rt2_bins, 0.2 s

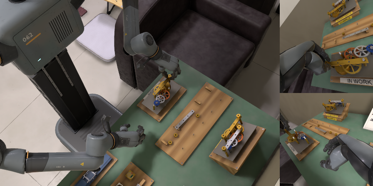R 440 20 63, -39 55 -74, 90 41 -16, 30, tips 17 23 123, 26 70 125, 6 70 125, -15 71 121. L 407 301 88, 3 2 -100, -89 -46 -4, 6, tips 17 -35 123, 24 -57 124, 6 -59 124, -13 -40 64. Base. Camera 793 -230 1158, -35 32 -88, 75 66 -7

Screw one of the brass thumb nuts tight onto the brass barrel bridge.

0 128 128 128 128 128 128 175 128 128 128 128 128 128 128 128 128 128 128 128 128 128 128 128 128 82 255 129 123 124 128 132 126 128 131 127 128 128 127 128 128 128
